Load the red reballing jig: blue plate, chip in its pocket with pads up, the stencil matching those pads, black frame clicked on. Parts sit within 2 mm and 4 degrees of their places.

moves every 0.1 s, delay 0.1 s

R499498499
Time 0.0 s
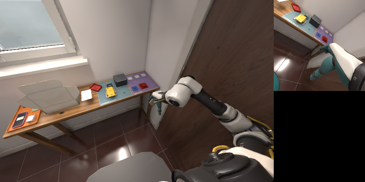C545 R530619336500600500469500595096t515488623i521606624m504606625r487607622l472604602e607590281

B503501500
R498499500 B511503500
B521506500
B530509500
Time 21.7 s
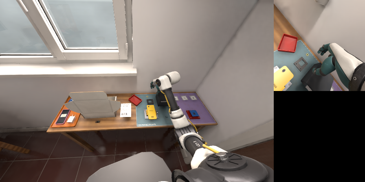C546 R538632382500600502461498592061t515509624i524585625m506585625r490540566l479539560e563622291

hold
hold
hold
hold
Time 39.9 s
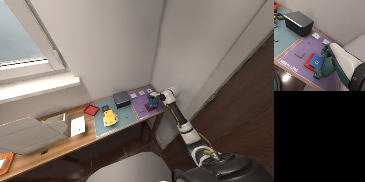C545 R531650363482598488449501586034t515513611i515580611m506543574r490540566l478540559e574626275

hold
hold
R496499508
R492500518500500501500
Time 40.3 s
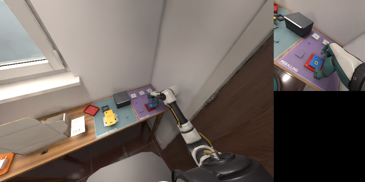C545 R531649363482598488449501586034t515513610i515580611m506543574r490540566l479539560e574625275

R486500530499501502500
R482501538499502502500
R480501542499502503500
R480501543499502503500
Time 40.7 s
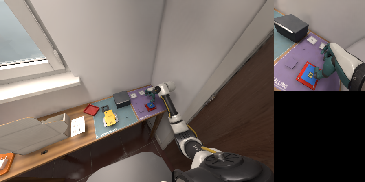C545 R524650377479597487450501587034t515513610i515580611m506543574r490540566l479539560e562625286

R481501543500502502500
R481501541500502502500
R484504536500502502500
R487506530500502502500
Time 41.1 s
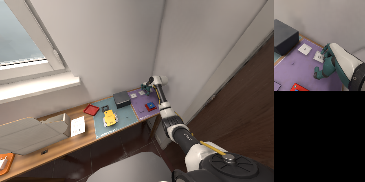C546 R516652395474595485452501588034t515513610i515580611m506543574r490540566l479539560e547617301

R491508519
R496508510
R499506502
hold
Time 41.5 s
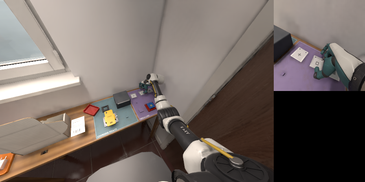C546 R513656403473595485453500588034t515513610i515580611m506543574r490540566l479539560e541609309

hold
R499498499
R499499499
R500504499
R500510499
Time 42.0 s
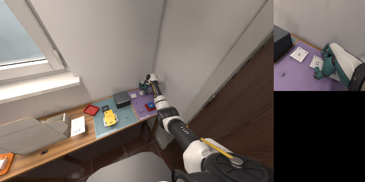C546 R513656403473595486453500588034t515513610i515580611m506543574r490540566l479539560e541609309

R500512499
R499509499
R499506498
R500503498
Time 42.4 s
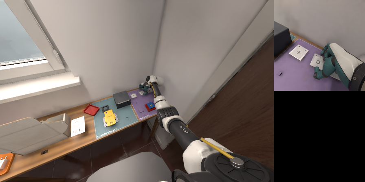C546 R513661403473595486453500588034t515513610i515580611m506543574r490540566l479539560e540608310

R500501499
R500500499
hold
hold
